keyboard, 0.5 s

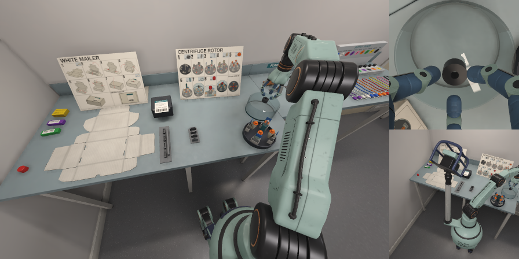R 422 468 601, 0 100 1, -69 1 -72, 34, tips 0 -26 146, 22 12 147, -22 12 146. Base. Head -17 53. Camera 1477, 0 80 60, 100 0 0

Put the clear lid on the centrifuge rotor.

> a3 f29 z14
